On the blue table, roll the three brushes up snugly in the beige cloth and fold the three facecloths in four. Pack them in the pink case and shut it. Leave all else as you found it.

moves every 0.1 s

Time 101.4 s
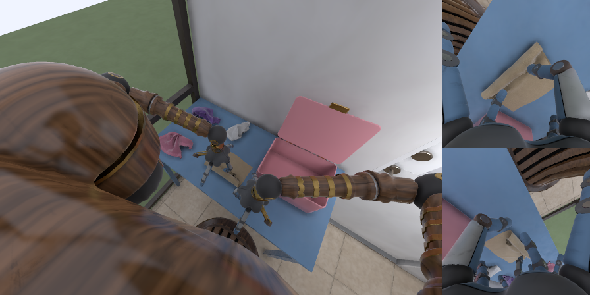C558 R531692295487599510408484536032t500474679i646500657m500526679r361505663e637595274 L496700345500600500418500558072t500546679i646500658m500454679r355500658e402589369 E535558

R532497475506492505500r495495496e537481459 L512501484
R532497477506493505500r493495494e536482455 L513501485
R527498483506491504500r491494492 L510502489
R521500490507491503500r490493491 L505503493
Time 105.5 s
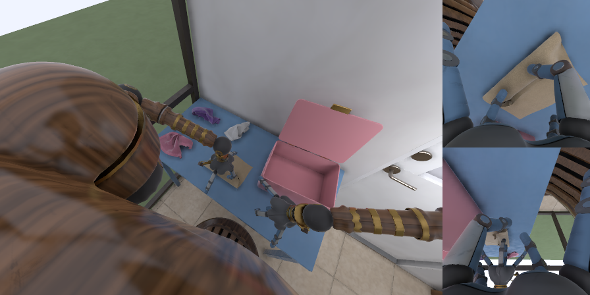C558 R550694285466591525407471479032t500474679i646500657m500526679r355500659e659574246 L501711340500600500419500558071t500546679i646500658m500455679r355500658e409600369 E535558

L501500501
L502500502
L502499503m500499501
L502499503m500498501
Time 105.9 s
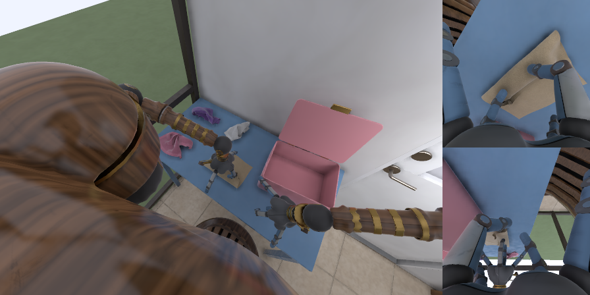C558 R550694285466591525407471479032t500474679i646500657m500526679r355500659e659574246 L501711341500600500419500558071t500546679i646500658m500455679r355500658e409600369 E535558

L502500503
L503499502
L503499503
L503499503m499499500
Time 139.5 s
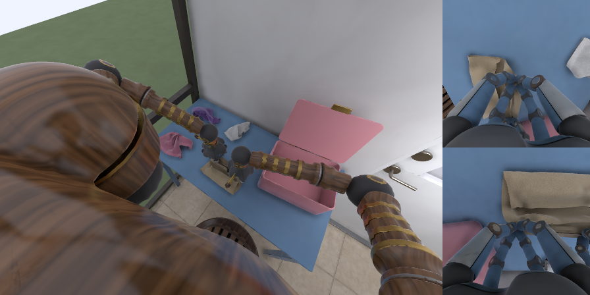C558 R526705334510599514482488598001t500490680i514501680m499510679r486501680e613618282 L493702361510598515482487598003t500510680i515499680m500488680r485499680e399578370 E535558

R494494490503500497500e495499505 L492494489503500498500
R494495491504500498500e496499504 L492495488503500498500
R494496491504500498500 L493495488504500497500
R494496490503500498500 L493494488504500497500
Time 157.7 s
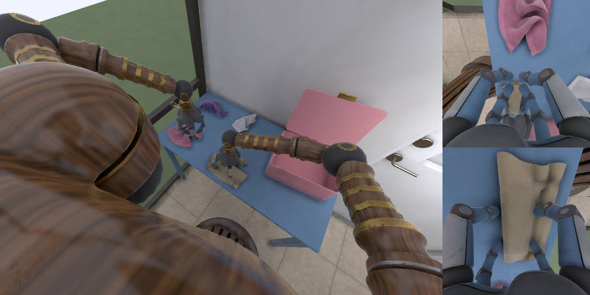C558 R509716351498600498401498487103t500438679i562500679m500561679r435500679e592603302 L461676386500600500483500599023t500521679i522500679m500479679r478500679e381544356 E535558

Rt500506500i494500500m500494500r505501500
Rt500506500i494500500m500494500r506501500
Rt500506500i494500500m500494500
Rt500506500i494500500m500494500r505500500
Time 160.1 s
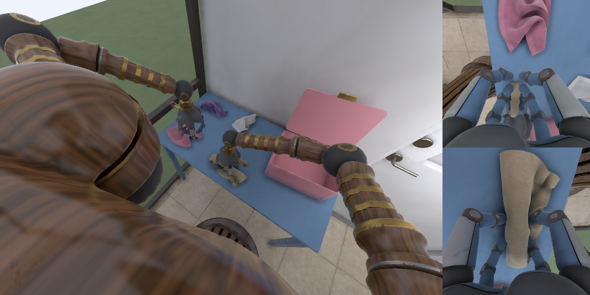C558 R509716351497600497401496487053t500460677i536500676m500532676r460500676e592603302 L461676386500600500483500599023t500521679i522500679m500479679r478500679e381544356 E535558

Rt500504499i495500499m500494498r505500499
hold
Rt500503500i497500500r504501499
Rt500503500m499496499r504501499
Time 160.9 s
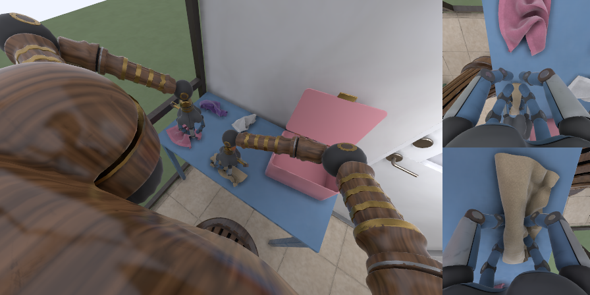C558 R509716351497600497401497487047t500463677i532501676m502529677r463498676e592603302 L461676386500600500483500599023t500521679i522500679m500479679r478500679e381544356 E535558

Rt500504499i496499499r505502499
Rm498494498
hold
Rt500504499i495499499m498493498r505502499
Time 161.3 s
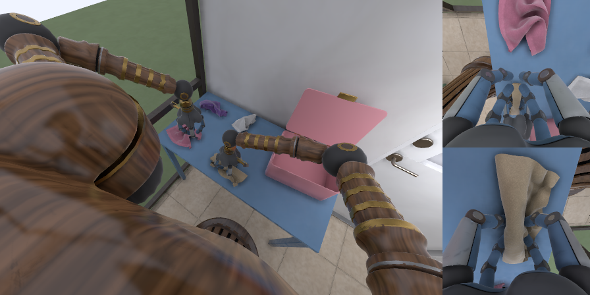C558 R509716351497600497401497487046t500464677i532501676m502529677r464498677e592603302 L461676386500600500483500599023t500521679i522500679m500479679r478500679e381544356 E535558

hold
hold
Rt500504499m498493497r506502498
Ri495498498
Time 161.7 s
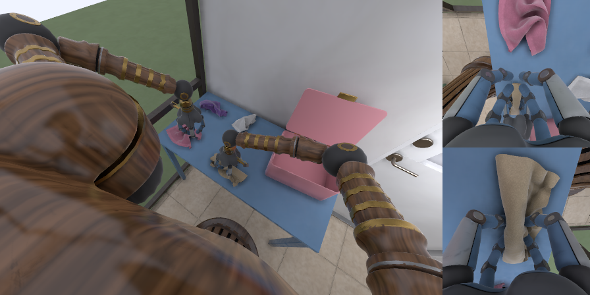C558 R509716351497600497401497487045t500464677i532502677m502529677r465498677e593603302 L461676386500600500483500599023t500521679i522500679m500479679r478500679e381544356 E535558

Rt500505499m498492497
Ri494498498
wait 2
Rt500505498r506503498
R500498498m498492497 Lt500506500i505500500m500494500r495500499
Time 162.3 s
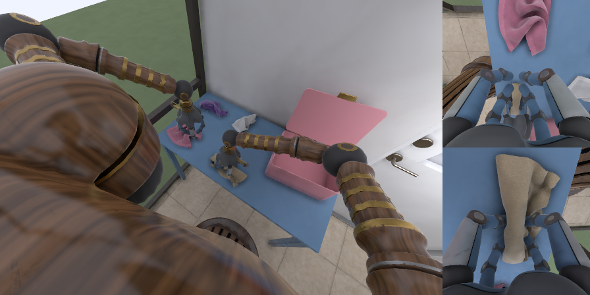C558 R509716351497600497401497487045t500465678i532502677m502529677r465497677e592603302 L461676386500600500483500599023t500521679i522500679m500479679r478500679e381544356 E535558

R500494498 Lt500511500i511500500m500489500r489500499
R500490498i494498498 Lt500515500i515500500m500484500r484500500
R500488499t500504499 Lt500517500i517500500m500482500r482500500
R500488499m497493498 Lt500517500i518500500m500482500r482500500
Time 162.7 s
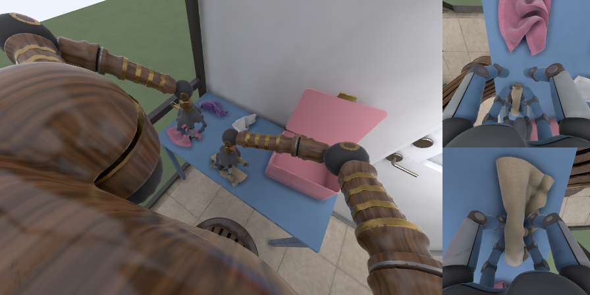C558 R509713351497600497401497487040t500467677i529501676m503526677r467498676e593602302 L461676386500600500483500599049t500535679i534500678m500466678r466500678e381544355 E535558

R500488499t500503499i496499499r505502499 Lt500512500m500487500r487500500
R500488499t500503499
R500488499t500503499m497492497r505502499
R500488499t500503499i497499499r506502498
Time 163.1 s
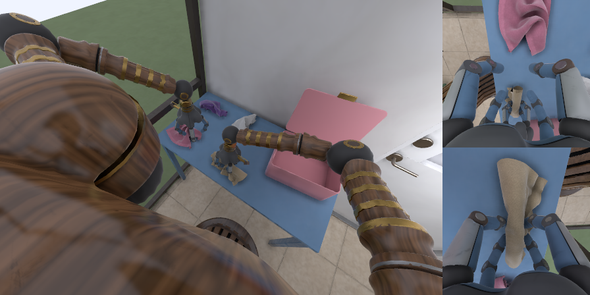C558 R509708351497600497401497487038t500469677i526501676m503526678r467497677e595600303 L461676386500600500483500599079t500550679i549500679m500451678r450500679e381544355 E535558

R501488499t500503499
R501488499r506503498
R500488499t500503499i497499499m497492496e498494503
R500489499
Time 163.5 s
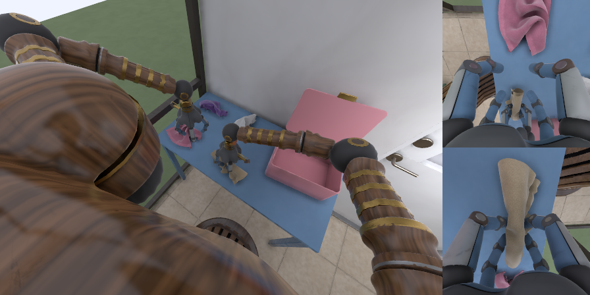C558 R509704351497600497401497487037t500470677i526501676m503526678r468497677e596597303 L461676386500600500483500599080t500550679i549500679m500450678r450500679e381544355 E535558

R500489498t500503499
R500491498
hold
Rt500503499i496499499m497491496
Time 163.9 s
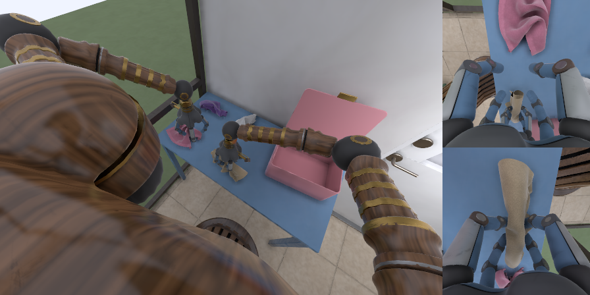C558 R509701351497600497401497487037t500470677i526501676m503526678r468497676e597596304 L461676386500600500483500599080t500550679i549500679m500450678r450500679e381544356 E535558

Rr506503498
hold
Rt500503499
Rt500503499r504502499
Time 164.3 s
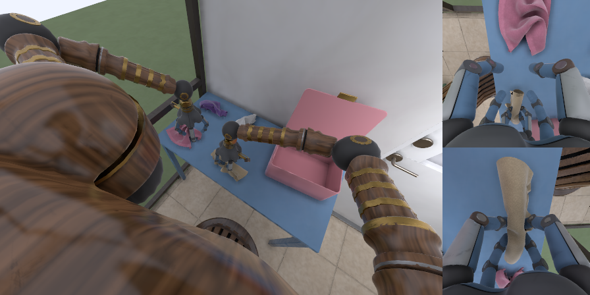C558 R509701351497600497401497487031t500471677i525501676m502521676r471498676e596596304 L461676386500600500483500599080t500550679i549500679m500450678r450500679e381544355 E535558

hold
Ri496499498m498495498
Rt500504499
hold
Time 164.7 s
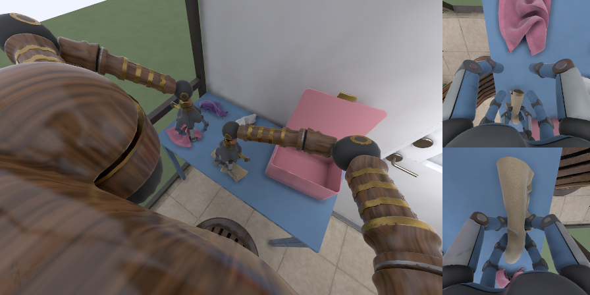C558 R509701351497600497401497487031t500471677i525501676m502521676r471498676e596596304 L461676386500600500483500599080t500550679i549500679m500450678r450500679e381544355 E535558

R503497496r505502498
R513497489m498494498
R524498483i495499499
R528499480501499499500i495499498e525498489
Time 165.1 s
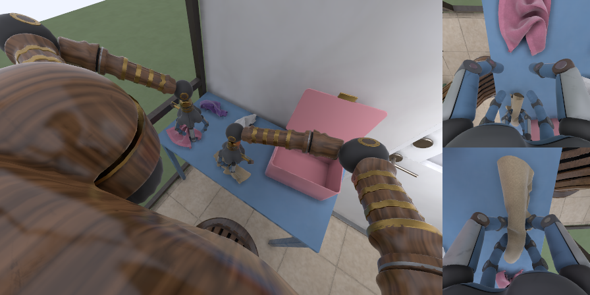C558 R514701347497600497401497487030t500472677i525501676m502521677r471498676e603596301 L461676386500600500483500599080t500550679i549500679m500450678r450500679e381544355 E535558

R528499479e524496489
R527498480t500504498m498494497r506502498e524498487
R527498480e524499486
R527498479500499499500e524498485
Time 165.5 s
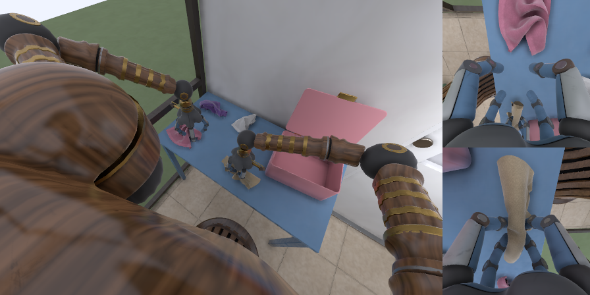C558 R526701339498600498401498486030t500472677i524502676m502521677r471498677e615593295 L460676386500600500483500599080t500550679i549500679m500450678r450500679e380544356 E535558

R527498479t500504499i495498498e523498485
R527498480e523498484
R527499480500500500500e522496484
R527498480500499500500m498493497e522497482
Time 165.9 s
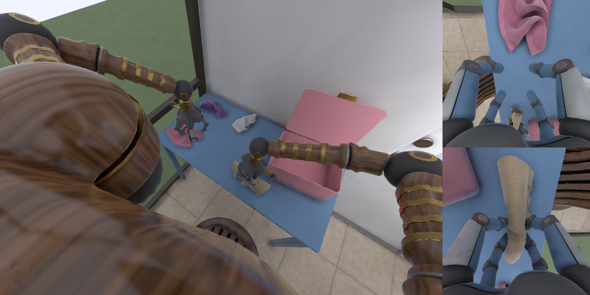C558 R538701330498600499401498485030t500472677i524502677m502521677r471498677e626591287 L460676386500600500483500599080t500550679i549500679m500450678r450500679e380544355 E535558

R527498479500499499500t500504498e521497482
R527498480r506502498e520496482
R527498480500500499500i494498498e520496481
R528498480501499499500e520495480
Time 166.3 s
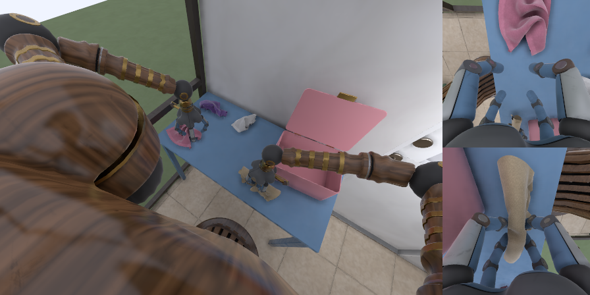C558 R550701322499600500401499484029t500472677i524502677m502521677r472498677e636589278 L460676386500600500483500599080t500550679i549500679m500450678r450500679e380544356 E535558

R527499479e520495479
R526499480e518494480
R525500482t500504499i494498497
R523501485
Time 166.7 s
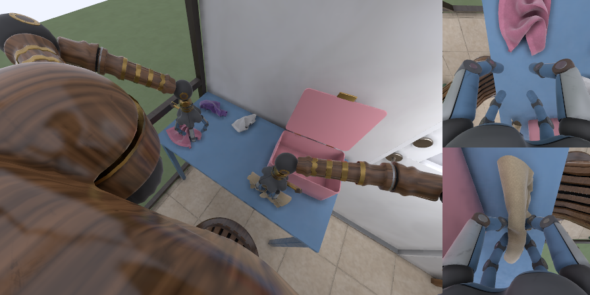C558 R561701314500600500401500483029t500472677i524502677m502521677r472498677e645586268 L460676387500600500483500599080t500550679i549500679m500450678r450500679e380544356 E535558

R520503487
R518504489t500505498m498492497r506502498 L500498499
R519504489
R519504489
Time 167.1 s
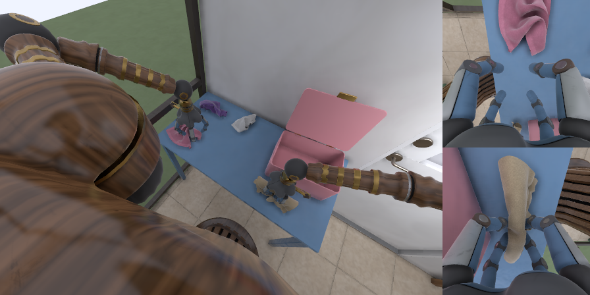C558 R570703309500600500401500483028t500473678i524502677m502520677r472498677e650585261 L460676387500600500483500599080t500550679i549500679m500450678r450500679e380544356 E535558

R518503489i493498497
R514504490501500499500t500505498r506502497
R510504491502500498500
R504504493502500498500
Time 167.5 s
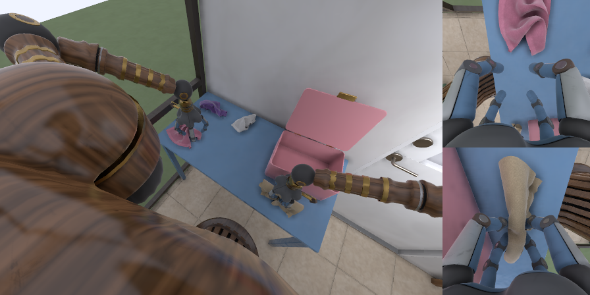C558 R576706305501600502401501483028t500473678i524502677m503520677r473498677e653584255 L460676387500600500483500599080t500550679i549500679m500450678r450500679e380544356 E535558

R499505495503500498500
R497505495504500497500
R497505495504500497500
R497505495504500497500
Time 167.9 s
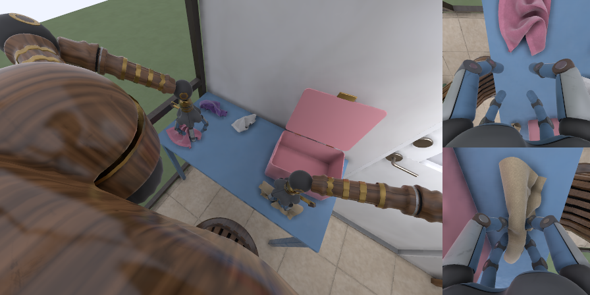C558 R576708304504600506402505483028t500473678i524502677m503520677r473497677e652588254 L460676387500600500483500599080t500550679i549500679m500450678r450500679e380544356 E535558

R497504494504500497500e497508502
R496503493504500498500
R496502493503500498500
R496502493503500498500
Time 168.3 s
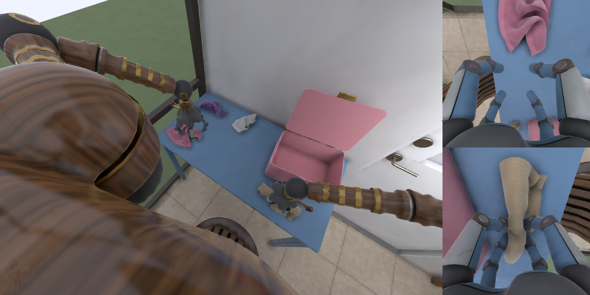C558 R574711302508599511402510484028t500473678i524502677m503520677r473497677e652591254 L460676387500600500483500599080t500550679i549500679m500450678r450500679e380544356 E535558

R496503493503500498500
R496503493504500498500
R497502493503500498500
R498501495502500499500
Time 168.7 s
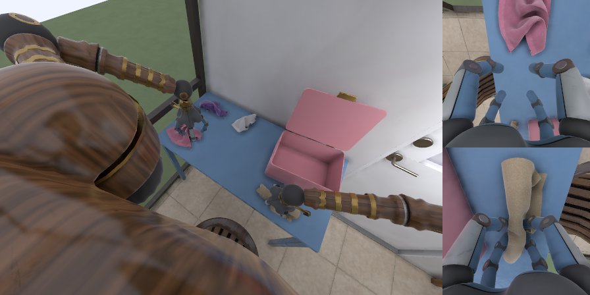C558 R573712300511598516402514484028t500473677i524502677m503520677r473497677e651595254 L460676387500600500483500599080t500550679i549500679m500450678r450500679e380544356 E535558

Rr506503498
hold
hold
hold
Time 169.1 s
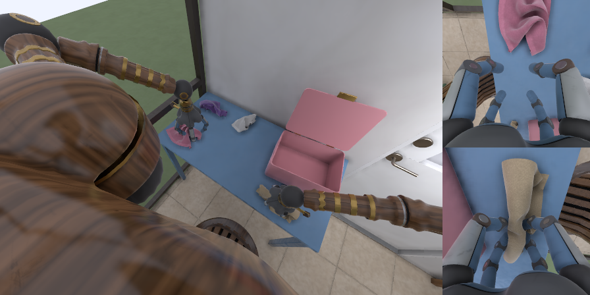C558 R572712299512598517402514484027t500473678i524503677m503520677r473497677e651595253 L460676387500600500483500599080t500550679i549500679m500450678r450500679e380544356 E535558

Rt500503499i497497499m497496498r503503499
hold
R501500499497500501500
R502500500494500504500i496497498m497495498r504503498
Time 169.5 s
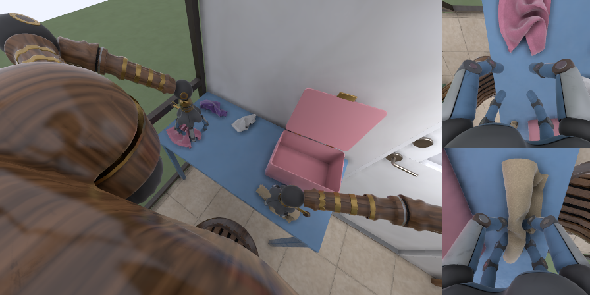C558 R572712299511598517402514484028t500473678i524503677m503520677r472497677e651594254 L460676387500600500483500599080t500550679i549500679m500450678r450500679e380544356 E535558

R502500502492500506500
R502499501491500506500
R502499501491500506500
R502499502491500507500
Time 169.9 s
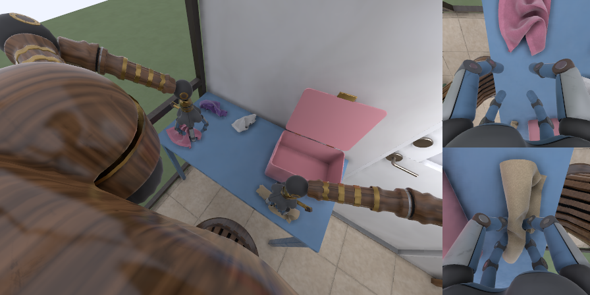C558 R573712299502600503402503483028t500472678i524503677m503520677r472497677e652590255 L460676387500600500483500599080t500550679i549500679m500450678r450500679e380544356 E535558

R502498502491500507500t500505498i494497498m497493497r506503498
R503498502492500506500t500506497i493497497m497492496r507503497
R503499503492500506500
R503499503491500506500t500504499i496497499m497495498r503503499
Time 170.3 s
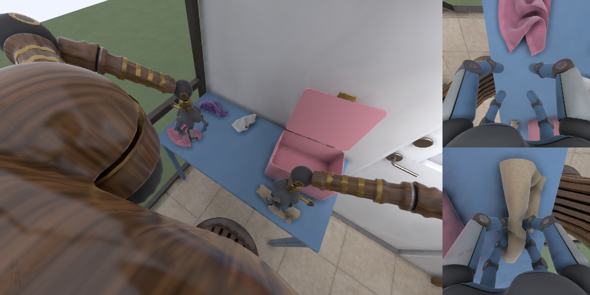C558 R573712300493599490402491483027t500473678i523503677m503520677r473497677e652587256 L460676387500600500483500599080t500550679i549500679m500450678r450500679e380544356 E535558

R504499504491500506500i496497498e496500507
R504499504492500506500e496502506
R502499502494500504500t500505498i495497498m497493498r505503499
R501498499498500502500t500506497i494497497m497492496r506503497
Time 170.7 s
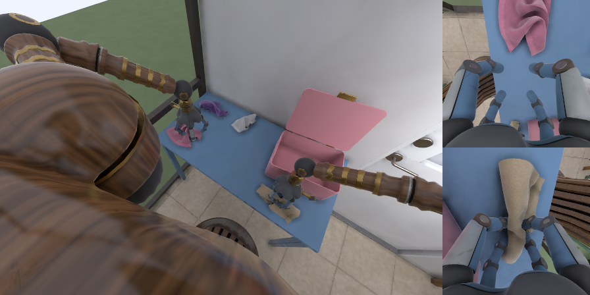C558 R574713302485596478403481485028t500473679i523503677m503520678r473497677e650587258 L460676387500600500483500599080t500550679i549500679m500450678r450500679e380544356 E535558

R500498499t500507497i492497497m497491496r508503497
Rt500506497i493497497m497492496r506503497
Rt500507497i492497497m497491496r507503497
hold
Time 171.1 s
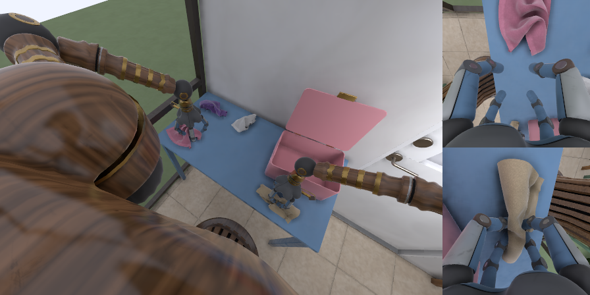C558 R574712302484596478403480485027t500473678i523503677m503520678r473497677e651588258 L460676387500600500483500599080t500550679i549500679m500450678r450500679e380544356 E535558

hold
Rr508503497
Rt500504498i496497498m497495497r505503498
R501498499502500499500t500492500i509497500m497510500r493503500
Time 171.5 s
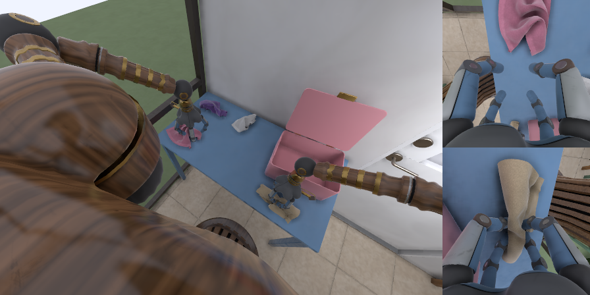C558 R574712302484596478403481485028t500473678i523503678m503520678r473497677e651588258 L460676387500600500483500599080t500550679i549500679m500450678r450500679e380544356 E535558

R501497499503500498500t500480501i523497502m497526501r480503502
R500497499503500498500t500478501i527498502m497530501r476502502
R500498499503500498500t500484500m499523501r481501501
R501498499503500498500i510500500r491500500
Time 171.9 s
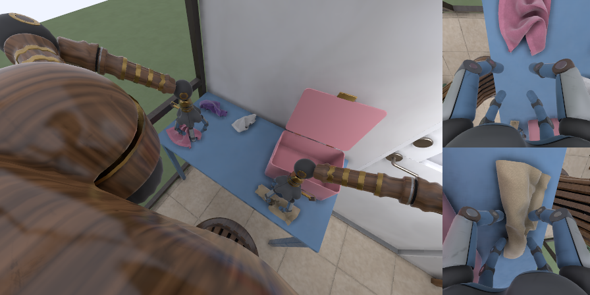C558 R575712302487598483402485484081t500450679i550500679m500550679r450500679e651587258 L460676387500600500483500599080t500550679i549500679m500450678r450500679e380544356 E535558

R501497499502500498500m500504500
R500497499502500498500
R500498499503500498500
R501498499503500498500
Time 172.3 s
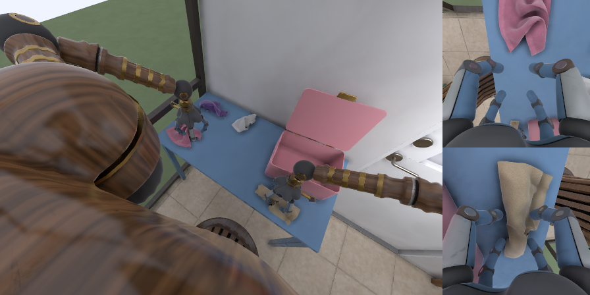C558 R575712302490599486402488484084t500448679i552500679m500551679r448500679e651586258 L460676387500600500483500599080t500550679i549500679m500450678r450500679e380544356 E535558

R500497499503500498500
R500497499503500499500
R501497499503500499500
R501497499502500498500
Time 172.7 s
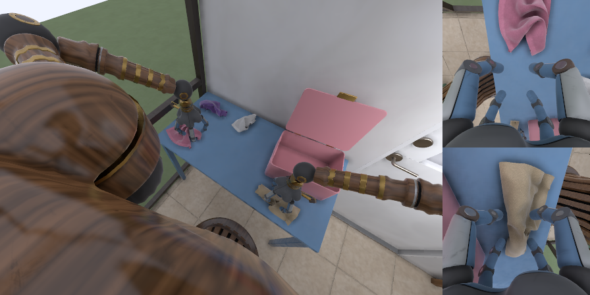C558 R575711303492599490402491483084t500448679i552500679m500552679r448500679e652585257 L460676387500600500483500599080t500550679i549500679m500450678r450500679e380544356 E535558

R500497499502500498500
hold
hold
hold
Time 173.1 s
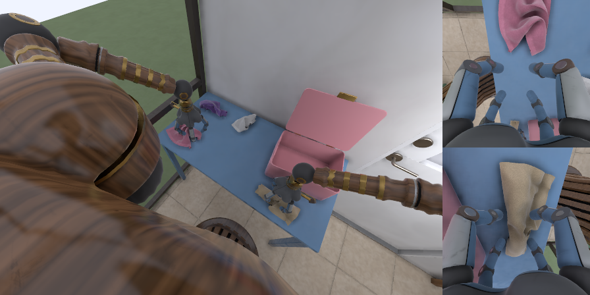C558 R575711303494599492402493483084t500448679i552500679m500552679r448500679e652585257 L460676387500600500483500599080t500550679i549500679m500450678r450500679e380544356 E535558

R500492499501500499500
R500485499502500499500e501491502
R500483499502500499500
R500483498502500499500
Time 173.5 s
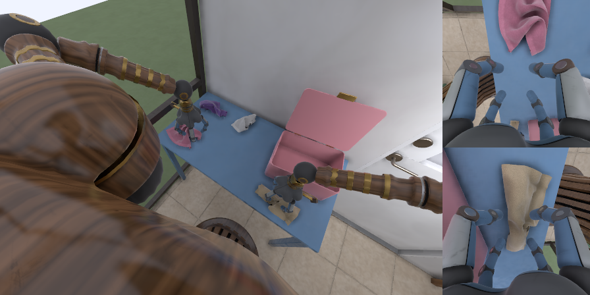C558 R575705303496600494402495483084t500448679i552500679m500552679r448500679e653581257 L460676387500600500483500599080t500550679i549500679m500450678r450500679e380544356 E535558

R500483498502500498500
R500483498503500498500
R500483498
R500483499502500499500
